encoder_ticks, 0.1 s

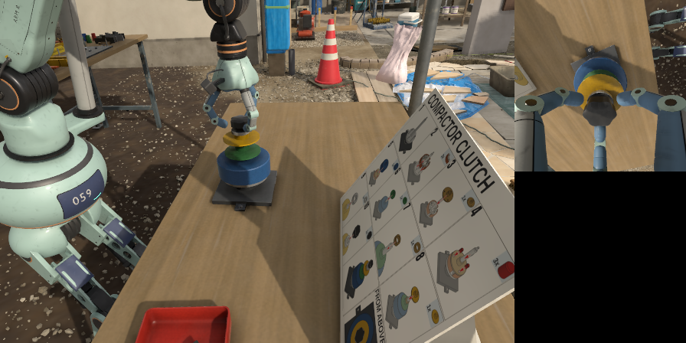R joints -13 20 90 -3 59 -130, 492 114 171, 1 0 -100, -81 58 -1, 52, tips 0 -34 134, 30 17 135, -29 17 135. Torso joints 216. Base. Camera 837 -500 480, -38 76 -52, 91 42 -6
1899,2281,3071,2017,2724,567,52,0,-34,134,30,17,135,-29,17,135,216,0,0,2048

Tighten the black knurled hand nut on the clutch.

1899,2280,3072,2017,2724,570,41,0,-28,132,25,14,133,-24,14,133,216,0,0,2048
